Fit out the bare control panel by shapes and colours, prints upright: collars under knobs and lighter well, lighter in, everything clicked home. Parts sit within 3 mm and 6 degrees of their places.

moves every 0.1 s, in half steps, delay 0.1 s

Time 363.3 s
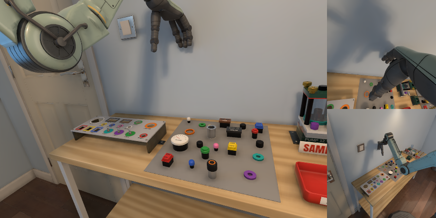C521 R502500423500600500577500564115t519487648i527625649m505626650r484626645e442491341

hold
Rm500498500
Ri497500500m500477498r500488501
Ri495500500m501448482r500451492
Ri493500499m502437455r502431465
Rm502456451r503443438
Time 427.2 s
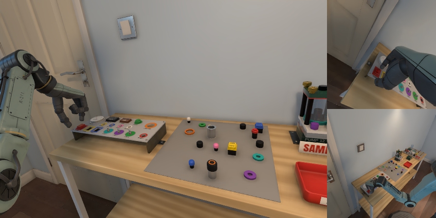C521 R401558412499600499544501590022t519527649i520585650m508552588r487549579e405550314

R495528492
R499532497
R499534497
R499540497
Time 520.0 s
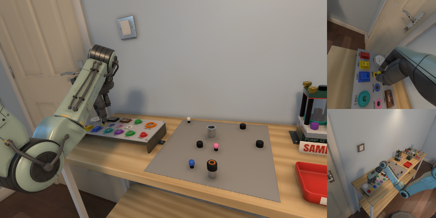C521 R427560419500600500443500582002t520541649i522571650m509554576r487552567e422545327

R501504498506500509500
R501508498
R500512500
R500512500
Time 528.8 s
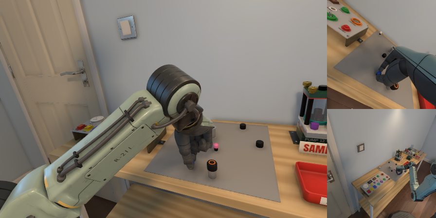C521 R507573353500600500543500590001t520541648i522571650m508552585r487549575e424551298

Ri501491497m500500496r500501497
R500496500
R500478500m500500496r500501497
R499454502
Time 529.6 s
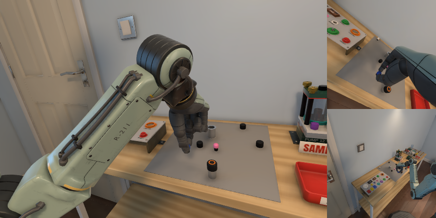C521 R504559356500600500543500590002t520541648i522571650m508553577r487551568e429550300

R422476566499506502500
R419488569499508502500
R418498568502510501500
R418500568502510501500
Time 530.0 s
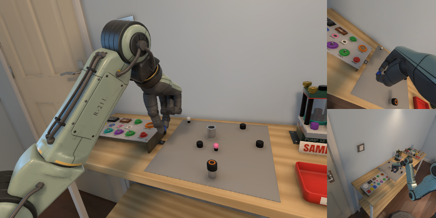C521 R488552370500600499547501588002t520541648i522571650m508554576r487552567e425550303

R420500568502510501500
R422500566502510501500
R422500566502510501500
R420500568502510501500
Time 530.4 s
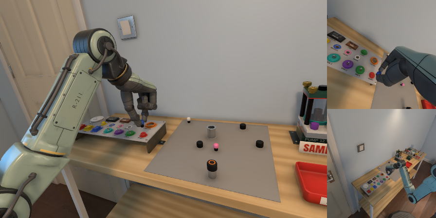C521 R470552385500600500554500584002t520541648i522571650m508554576r487552567e419551305

R420500568500510500500
R418500568500510500500
R419500569502508501500
R422502566502506501500
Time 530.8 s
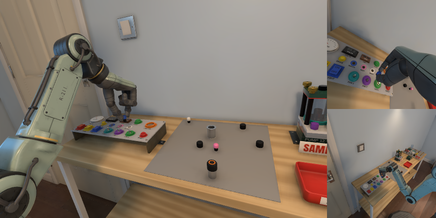C521 R452552400501600499561500579002t520541648i522571650m508554576r487552567e416550311

R434512555502504501500
R450528541502502501500
R472534525
R490534508
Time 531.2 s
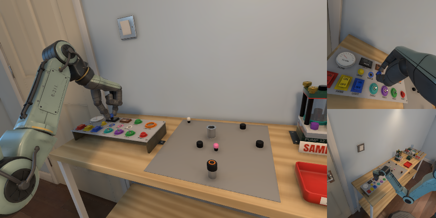C521 R438555412501600500564500577002t520541648i522571650m508554576r487552567e413549318

R499522502
R500508500t502510498
hold
hold
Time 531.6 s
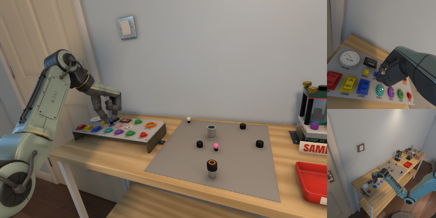C521 R436560414500600500564500577002t520541648i522571650m508554576r487552567e412549316

hold
hold
hold
hold
R503502499501502503500
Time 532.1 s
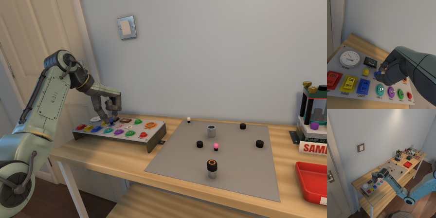C521 R436560414500600500564499577002t520541649i522571650m508554576r487552567e412549315

R503504499
R501508498
R500510500
R500512500
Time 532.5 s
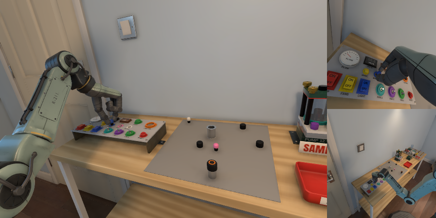C521 R437561414499600501565500576002t520541649i522571650m508554576r487552567e412550315

R500510500
hold
hold
R500500500
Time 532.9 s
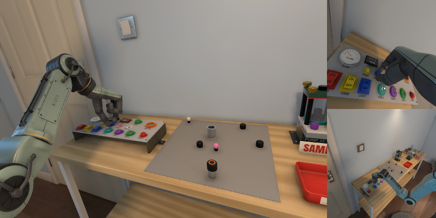C521 R437563414499600501565500576002t520541649i522571650m508554576r487552567e412550314

hold
hold
R500498500t501509497i501492498
Rt500504499i500497499
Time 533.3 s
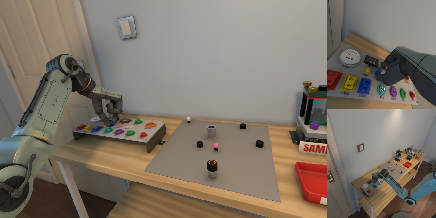C521 R437563414499600501565500576002t520541649i522571650m508554576r487552567e412550314

Rt500499500i500500499
Ri500500499
R500498500t500499500i500501500
R500496500
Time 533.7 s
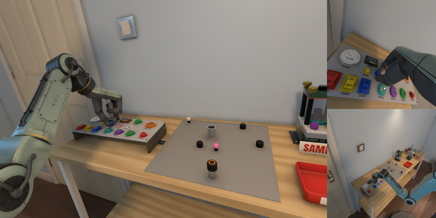C521 R437563414499600501565500576005t520539649i521572649m508554576r487552567e412550314

R500486500t500498500i500502500
R498476499498500499500
R485480486t500498500m500500501r500499501
R474492474m500499506r500498506
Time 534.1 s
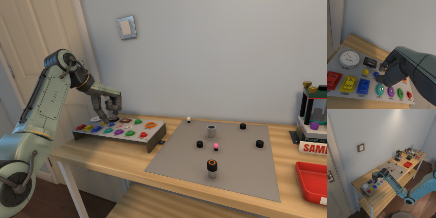C521 R436559413500600500565500576007t520537649i521574649m508554576r487552567e412549316

R483498479i500501501m500499505
Rm500499508r500499507
R500500500m500500505r500499506
Rt499500500m499501505r500499505
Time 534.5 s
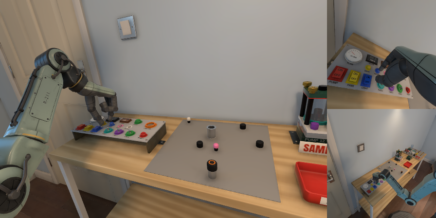C521 R433559410500600500565500576008t520537649i521575650m508552584r487549575e411550313

R500502500i499500500m500500503r500499503
R500508500m500500503
R498518499m500500502r500500501
R499522497m500500502
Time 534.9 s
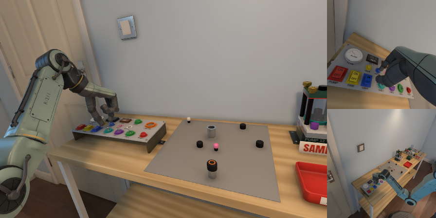C521 R433560410500600500565500576008t519536649i521575650m508553588r487548579e411550313

R499526497498498499500i500501500
R499534494
R499540494
R498540496
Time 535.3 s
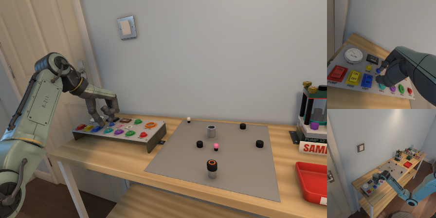C521 R433561410501600503564497577008t519536649i521574649m508552590r487548580e411550310

R496540495i499503501
R496540495491500503500i499504502
Ri499505502
R496536495t500498500i499508502
R497518493t500497500i498509502
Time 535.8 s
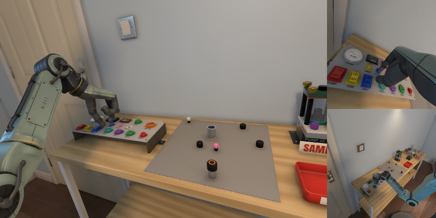C521 R433561410502600504565496576007t519536649i521573649m508553590r487548580e411551309

R504496493i498510502
R534474484
R565458473496498502500
R585466464499494502500i500498499
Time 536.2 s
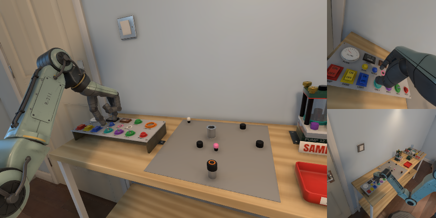C521 R438557407500600500564499577015t519534649i520583651m508553590r487548580e412551311

R596486462500492500500i501496499
R600498460498492499500
R599500462498492499500i500498500
R600500460500492500500
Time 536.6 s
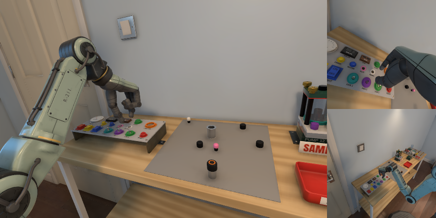C521 R459554399499600500559500581013t519533649i521580650m508553590r487548580e417550310

R600500460501492498500
R600500460499492497500
R597502460498492499500
R599500462500490500500
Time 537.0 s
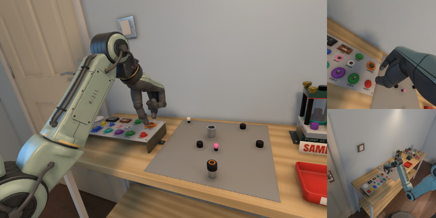C521 R481554390500600500554500584013t519533649i520579650m508552590r487548580e423550310

R600500460501490498500
R598500459499492497500
R598500459498492499500
R599500462498492499500
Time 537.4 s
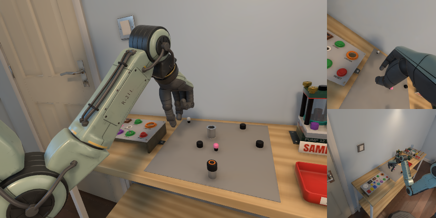C521 R503554381500600500547500588013t519533649i520579650m508552590r487548580e434547311

R599502462501494498500
R593514463501496498500
R581530467498496499500
R549546479
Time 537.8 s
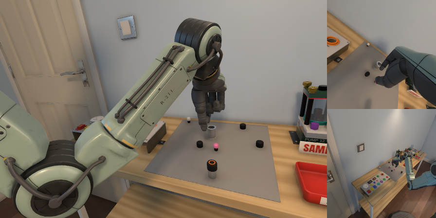C521 R524556372499600500543500590013t519533649i520579650m508552590r487548580e447543311

R520556491
R503550499
R499536502
R499518502501500498500
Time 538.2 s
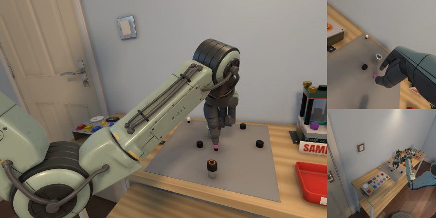C521 R528567370499600500542501591013t519533649i520579650m508552590r487548580e448543310

R500506500
hold
hold
hold
hold
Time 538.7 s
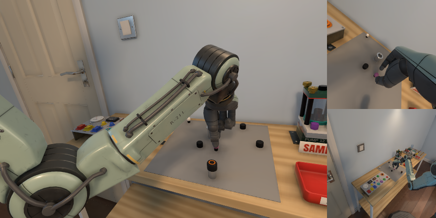C521 R529568370500600500542500591013t519533649i520579650m508552590r487548580e447543309

hold
R497508501
R497518501
R498522499
R500520500
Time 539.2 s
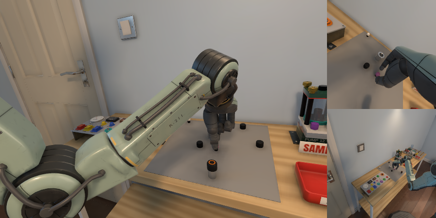C521 R528571370500600500542500591013t519533649i520579650m508552590r487548580e446544309

R500512500
hold
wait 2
Rt501504500i501495500
Rt501505500i501494500
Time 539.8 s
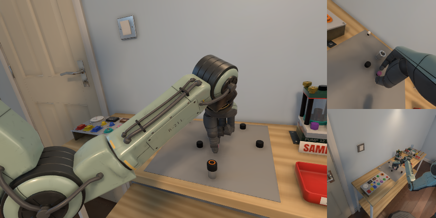C521 R528573370500600500542500591013t519533649i520579650m508552590r487548580e445544308

Rt500505500i501493500
Rt500505500i501494500
Rt500505500i501494500
Rt500502499i500497499
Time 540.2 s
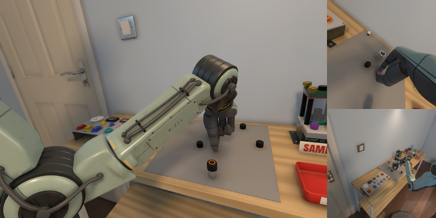C521 R528573370500600500542500591004t520539649i521572651m508552590r487548580e445544308

Rt500505498i500494497m500500498r500500499
Rt501509497i501490496m500499496r500500496
Rt501511497i502490497
Rm500500496r500500496
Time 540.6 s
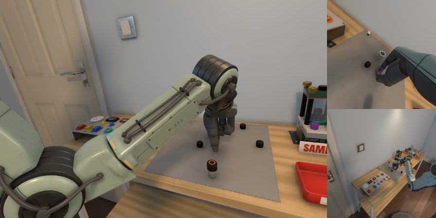C521 R528573370500600500542500591002t519539649i521570650m508552588r487548578e446544308

Rm500500496r500500497
Rm500500496r500500497
Rm500500496r500501497
R500488500
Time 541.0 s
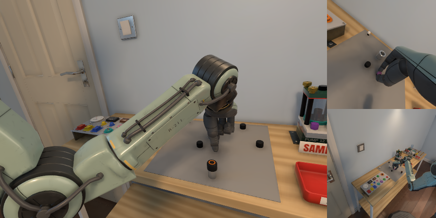C521 R528573370500600500542500591002t519540649i522570650m508552582r487548573e445544308

R500466500m500500496r500501497
R496440502
R491416506m500501497r500501497
R469418515
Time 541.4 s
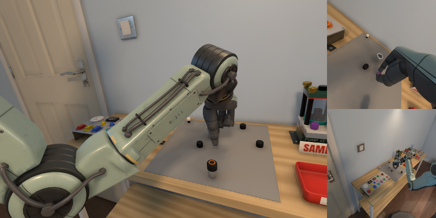C521 R528566370500600500542500591002t519540649i522570650m508552578r487550570e447543309

R435442530
R412468541t502510497m500501499r500501499
R401488546
R400498547
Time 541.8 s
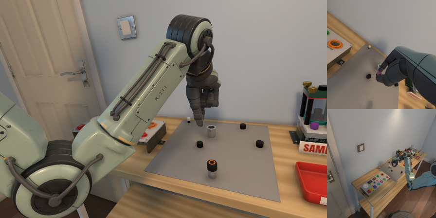C521 R516552376501600500542500591002t519540648i522570650m508554576r487551568e445544312

R401500546
R401500546
R400502547
R401502546
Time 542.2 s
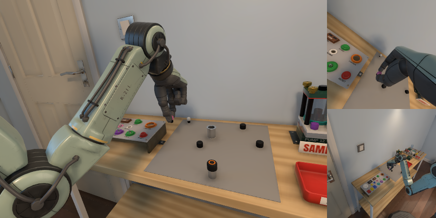C521 R494552387501600500542500591003t520540648i522570650m508554576r487551567e433547313

R401500546
R401500546
R401500546
R401500546
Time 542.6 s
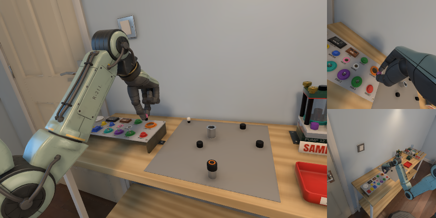C521 R472552397501600500542500591003t520540648i522570650m508554576r487551567e424549313

R406500546
R418510538
R437526528
R460534517
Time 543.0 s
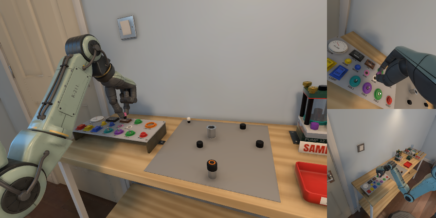C521 R451553407501600500542500591003t520540648i522570650m508554576r487551567e418549315

R483534508
R497526501
hold
hold
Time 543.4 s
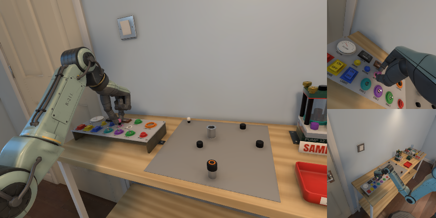C521 R446560409500600500542500591003t520540648i522570650m508554576r487551567e416550312

hold
R500500500
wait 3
R501500503497500501500
R501502506494500501500
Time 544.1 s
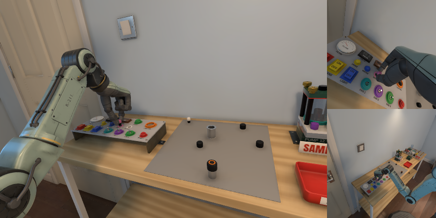C521 R446560409500600500542500591003t520540648i522570650m508554576r487551567e416550311

R501504506494500501500
R501504503
R500504500
R500506500
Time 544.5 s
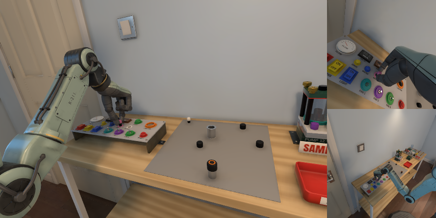C521 R446561410499600497542503591003t520540648i522570650m508554576r487551567e416550314

R500508500
R500508500
R500506500
hold
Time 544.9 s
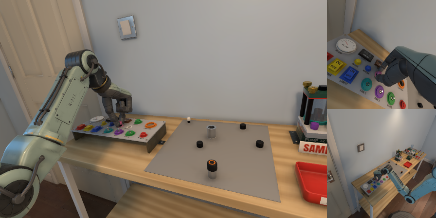C521 R446563410499600497542503591003t520540648i522570650m508554576r487551567e416550313

hold
hold
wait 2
R500498500t501505499i500495499
Rt500499500i500499500
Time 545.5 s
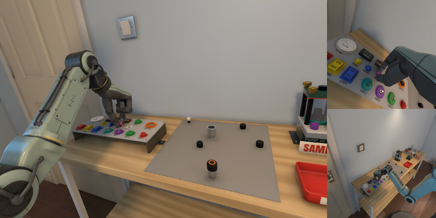C521 R446563410499600497542503591003t520540648i522570650m508554576r487551567e416550313

Ri500500499
Ri500500499
R500498500t500500499i500501500
R500496500t500499500i500502500
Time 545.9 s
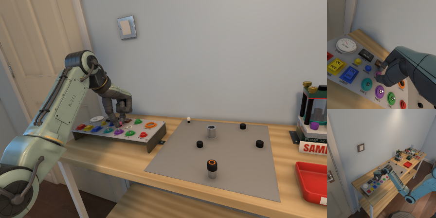C521 R446563410499600497542503591005t520538649i522571650m508554576r487551567e416550313

R500486500503500499500t500497500i500503500
R498476496506500499500t500498500i500502500
R491480477506500499500t500499500i499502500m500499505r500498504
R485492464t500501500r500497507
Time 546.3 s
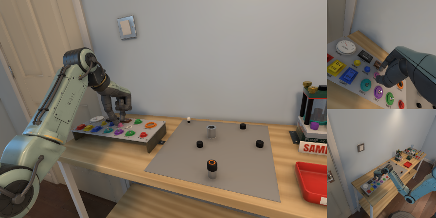C521 R446560410500600499542501591009t519536648i522574650m508554576r487551567e416550313

R489498474m500499509r500497508
R497500491m500500505r500499507
Rm499501505r500500505
Rm499500503
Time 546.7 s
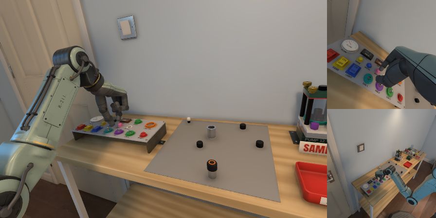C521 R444558405500600500542500591008t520537648i521575650m508553584r487548576e414551308

R500502500m500500503
R498508499m500500502r500500501
R498518499m500500502
R501522498m500500502
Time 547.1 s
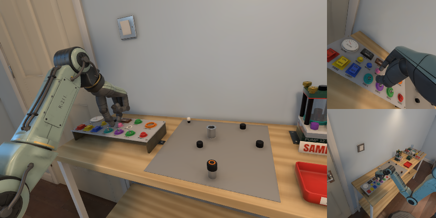C521 R444559405500600500542500591008t520537648i521575650m508553588r487548579e414551308

R499524497
R500532496i500502501
R498538496
R499540494i499503501
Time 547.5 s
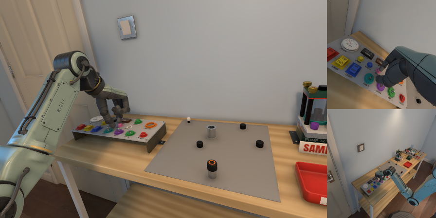C521 R444561405501600503542497591007t520537648i521573649m508553590r487548580e414551305

Ri499504501
Ri499505502
hold
R497534493t500497500i499510502
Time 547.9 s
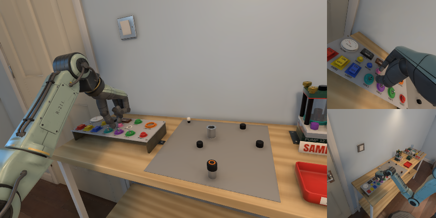C521 R444561405501600505542495591006t520537648i521573649m508553590r487548580e413551304

R499516494i498511502
R506494499491502503500i498511502
R537472510493510503500i498509502
R568456520496518500500i499503500
